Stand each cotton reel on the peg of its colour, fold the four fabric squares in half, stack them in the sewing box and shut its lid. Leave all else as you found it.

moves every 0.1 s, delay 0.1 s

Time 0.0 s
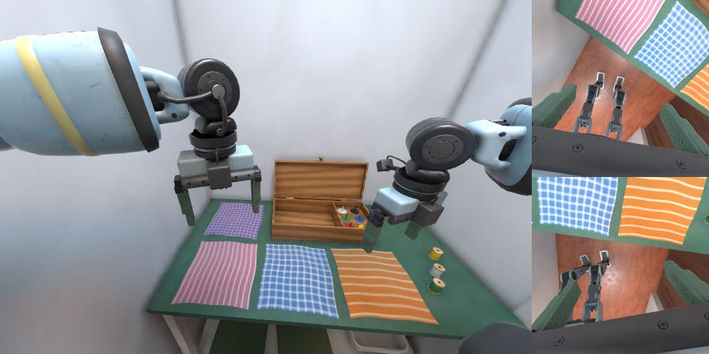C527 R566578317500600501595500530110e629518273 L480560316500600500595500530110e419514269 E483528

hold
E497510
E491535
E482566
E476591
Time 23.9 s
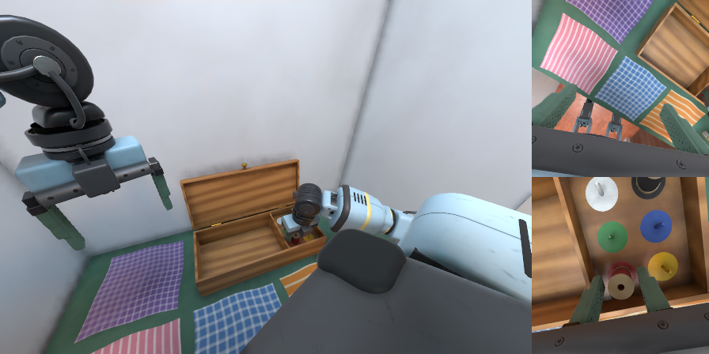C532 R526635355493598520594500535044e602591319 L444558299500600500574500567110e408512231 E458533

R514472514501510499500
R523479522502513500500
R529488528502514500500
R531495529501515499500
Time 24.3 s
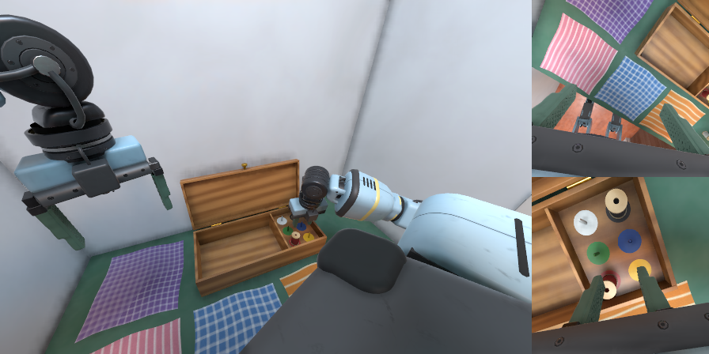C532 R535624364497597522599499517044e606583320 L444558299500600500574499567110e408512231 E458533

R529499526502516499500
R528500525502517499500
R527501524502517499500
R527502523502517499500
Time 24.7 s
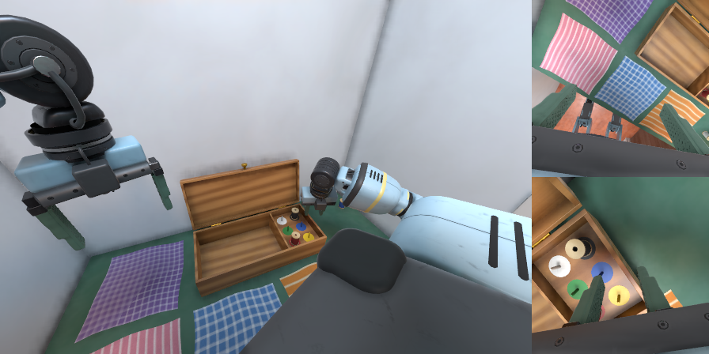C532 R548624376504597524600498492044e608582318 L444558299500600500574499567110e408512231 E458533

R527502522502517499500
R526502522502516499500
R526502522503516499500
R526503522503516499500
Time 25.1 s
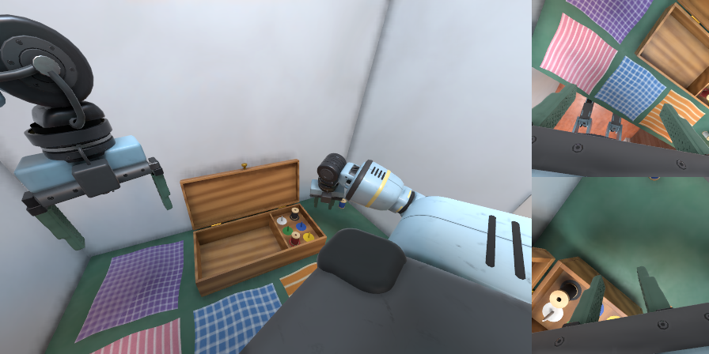C532 R559625386511596525594498467044e608583318 L444558299500600500574500567110e408512231 E458533

R526503523502517499500
R527503523502517499500
R528504524502516499500
R530507527502515499500
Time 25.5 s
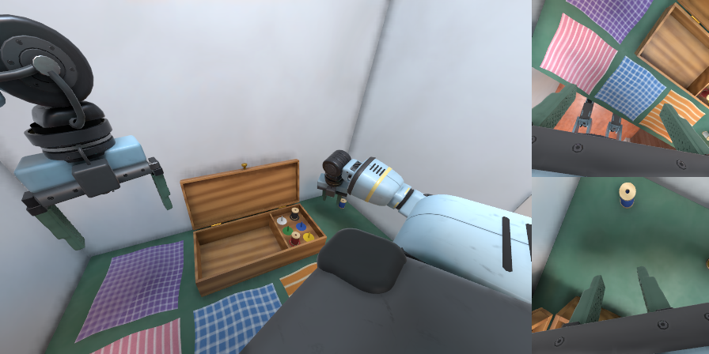C532 R571627396519595523582498444044e606582320 L444558299500600500574500567110e409512231 E458533

R532510529502514499500
R532515529502513499500
R531519529502512499500
R530521528502512499500
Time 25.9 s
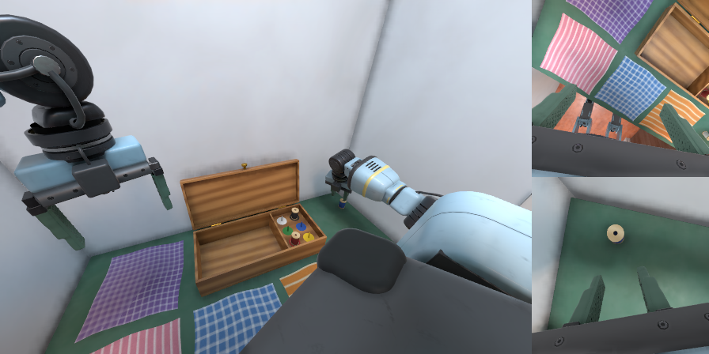C532 R586633409524595521569498428044e599584325 L444558299500600500574500567110e408512231 E458533

R528520527502511499500
R521516521502508499500
R513511514501505499500
R506505507
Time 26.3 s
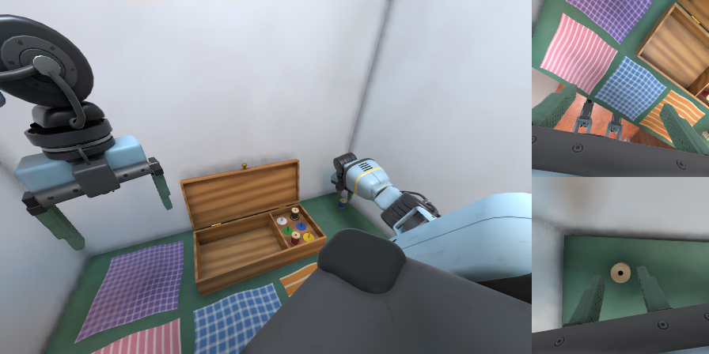C532 R595640418527594519559499419044e591585330 L444558299500600500574500567110e408512231 E458533

R501501502501500500500
hold
hold
R501507500
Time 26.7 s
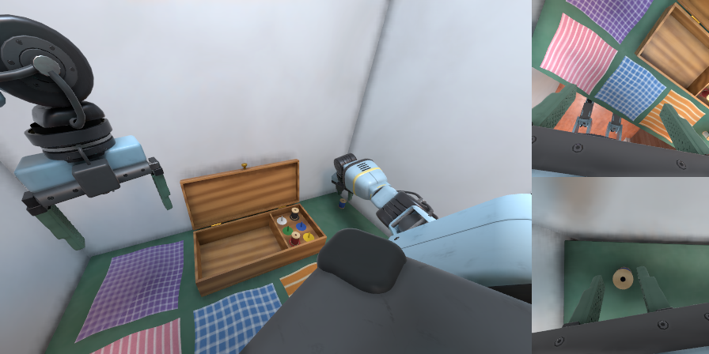C532 R595640419528594519558500419044e589585331 L444558299500600500574500567110e408512231 E458533

R502515500
R501521500501500500500
R500523500
R500520500
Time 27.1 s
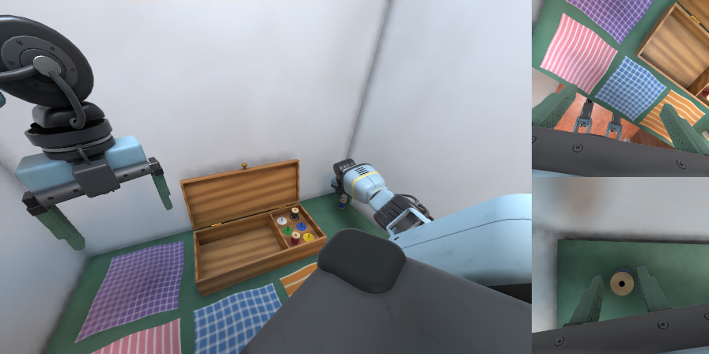C532 R596647419528594520558500419044e588587331 L444558299500600500574500567110e408512231 E458533

R500514500
R500506500
hold
hold
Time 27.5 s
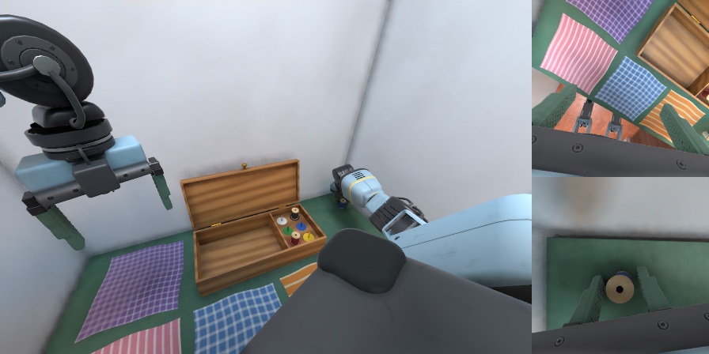C532 R596652419528594520558501419044e585589331 L444558299500600500574500567110e408512231 E458533

R500500500500500500495
hold
R500500500500500500495
hold
R500500500500500500495
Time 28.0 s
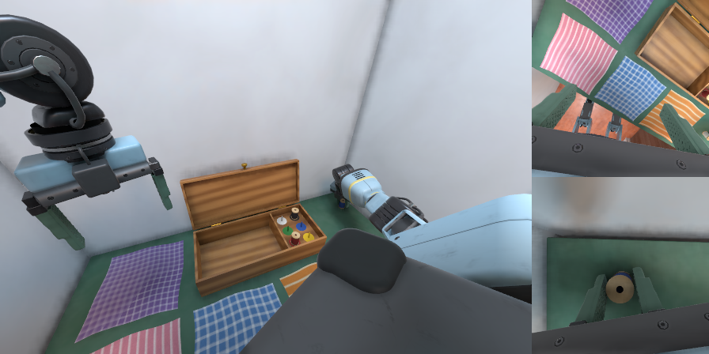C532 R596652419528594520558501419034e585589331 L444558299500600500574500567110e408512231 E458533

hold
R500500500500500500495
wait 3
R500489500
R499477500
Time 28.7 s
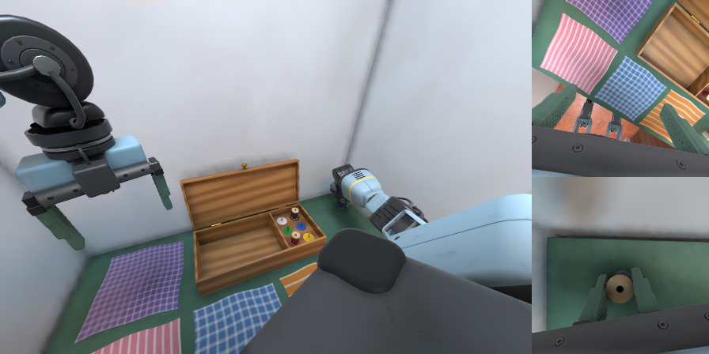C532 R596652419528594520558500419029e586589331 L444558299500600500574500567110e408512231 E458533

R497469497500498500500
R493466493500495500500
R486468486499492500500e527487489
R479475479499491500500
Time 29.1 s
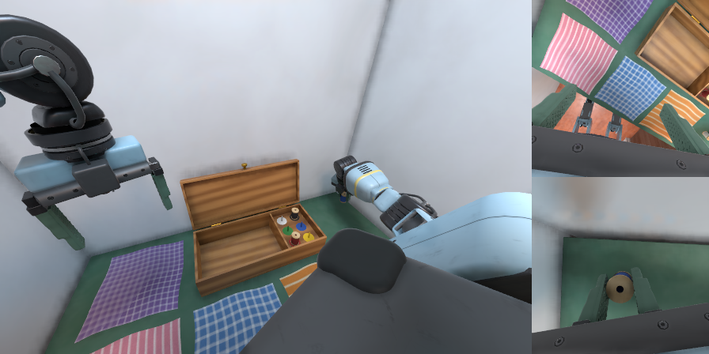C532 R594640417527594522561501421029e592586329 L444558299500600500574500567110e409512231 E458533

R474481475499489500500
R473484475499488501500
R475488477499487501500
R477491480500486500500
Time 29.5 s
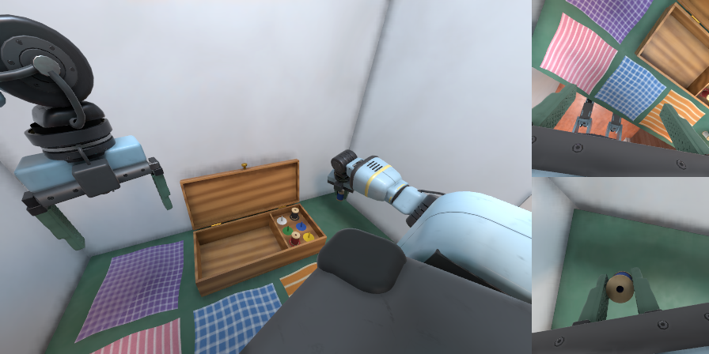C532 R583629406523594526575500434029e605580322 L444558299500600500574500567110e409512231 E458533

R478492483500485500500
R479492483499485501500
R480493484499485500500
R479494484500485500500
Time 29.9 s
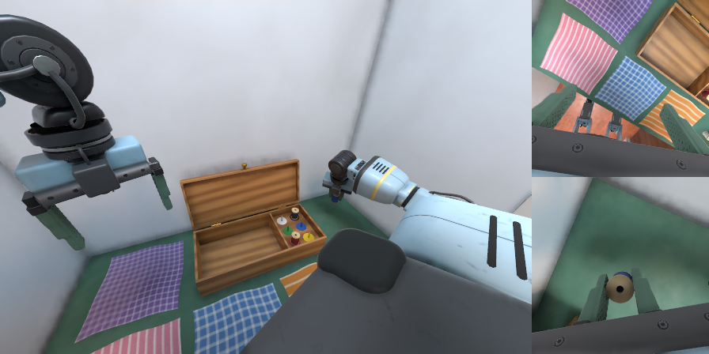C532 R573626398516594531588500453029e609580318 L444558299500600500574500567110e409512231 E458533

R479495485500485500500
R479496485499485500500
R479497485499485500500
R478497486500485501500
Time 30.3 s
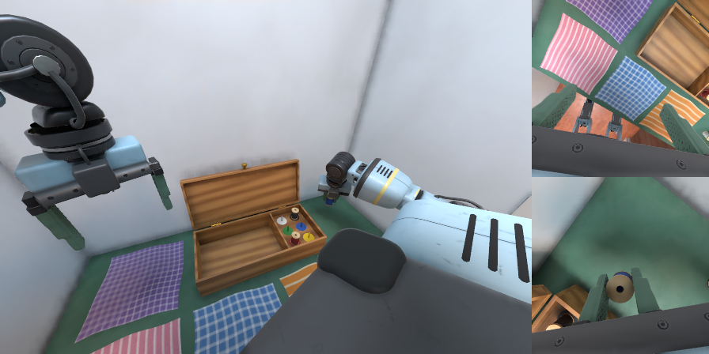C532 R564623391509594533597499475029e611581316 L444558299500600500574500567110e409512231 E458533

R477498486500484501500
R477499486500484500500
R475500486499485500500
R474501486499485500500
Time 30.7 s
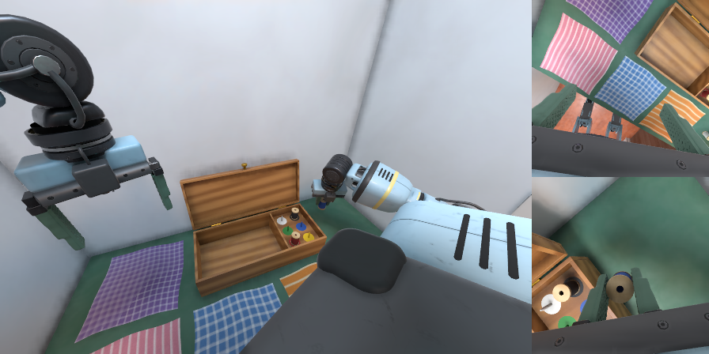C532 R555623385502594535600500496029e611581315 L444558299500600500574500567110e409512231 E458533

R473502486500485500500
R472503486500485501500e498493506
R473505486500485501500e497492507
R475507487500486500500e495496507
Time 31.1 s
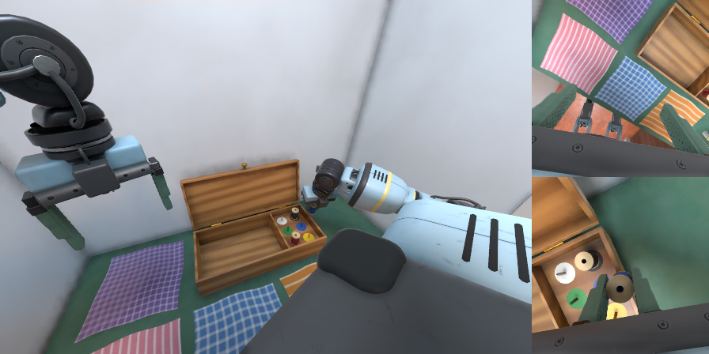C532 R542624378493594534598500522029e610578318 L444558299500600500574500567110e409512231 E458533

R481510490500490500500
R488512494499494500500
R495508497
R499502500500499501500
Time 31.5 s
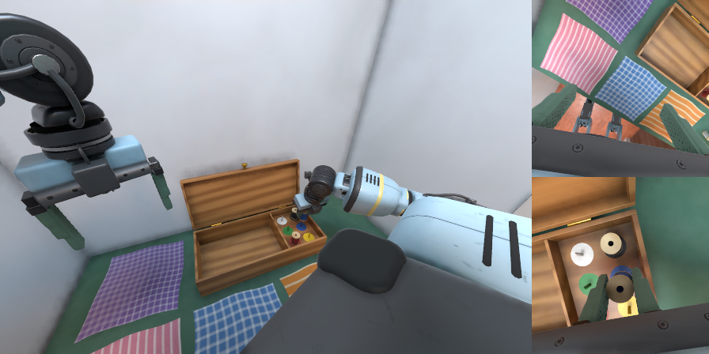C532 R534628374489594532594499535029e608579320 L444558299500600500574500567110e409512231 E458533

R500500500
hold
R500501500
R500504499
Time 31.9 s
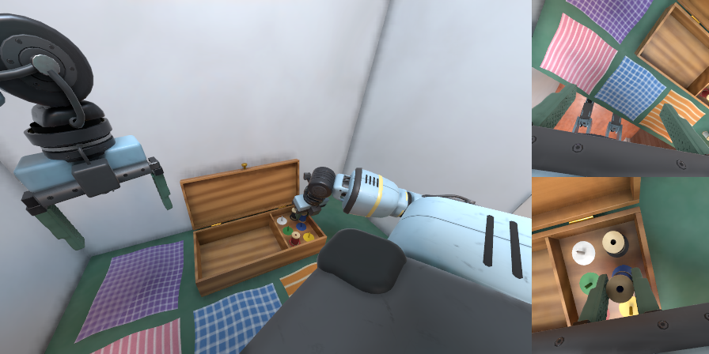C532 R534628374488594532594500535029e609579319 L444558299500600500574500567110e409512231 E458533

R501507499
R501508499
R500507500
R500508500
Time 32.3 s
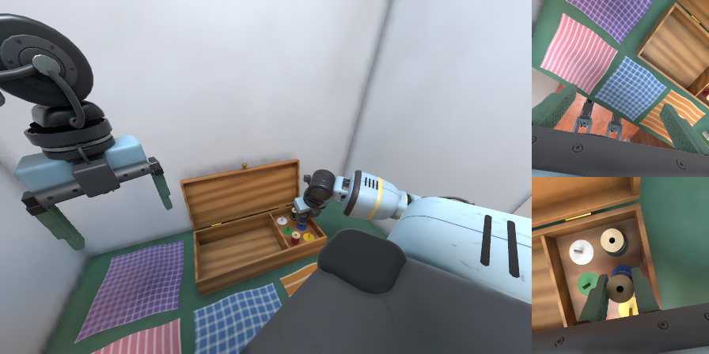C532 R534631374488594532594500535029e609581319 L444558299500600500574500567110e409512231 E458533

R500510500
R500511499
R500510500
R500509500
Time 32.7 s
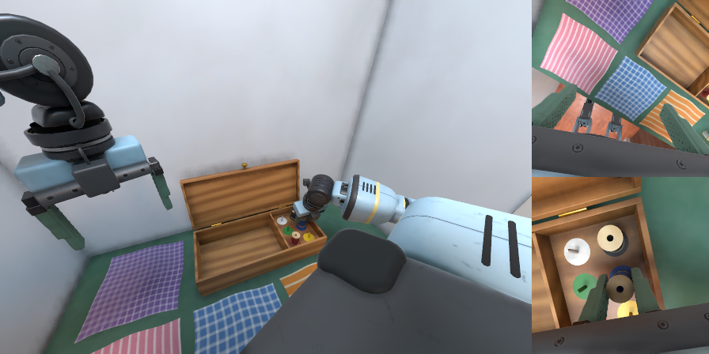C532 R534635374488594533594500535029e608583318 L444558299500600500574500567110e409512231 E458533

R500507500
hold
R500501500
hold
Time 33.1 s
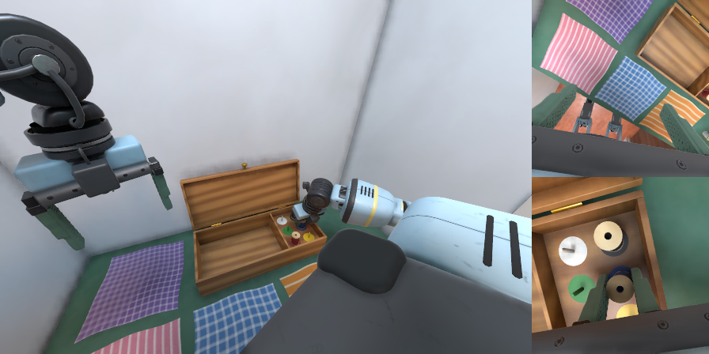C532 R534638374488594532594500535029e608584317 L444558299500600500574500567110e409512231 E458533

hold
R500500500500500500515
hold
hold
hold
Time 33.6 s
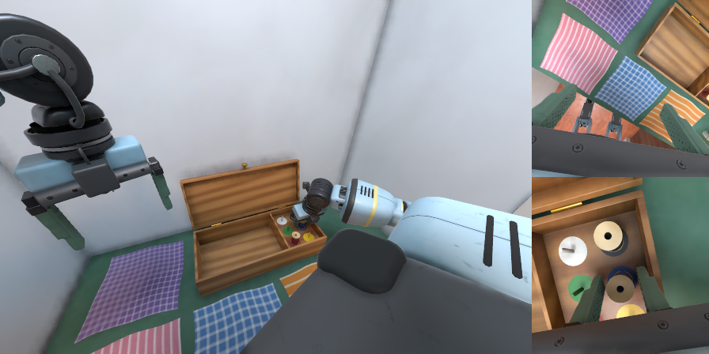C532 R534638374488594532594500535044e608584317 L444558299500600500574500567110e409512231 E458533

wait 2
R500489500
R502477500500501500500
R509471499500504499500
R518472498499507500500
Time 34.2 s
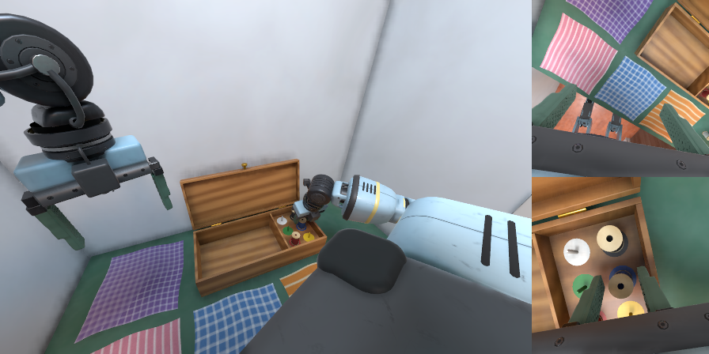C532 R535631374488594533594500534044e610579318 L444558299500600500574500567110e409512231 E458533

R529480497498509500500
R539490495498511500500
R543497494498513500500
R544502494498514499500
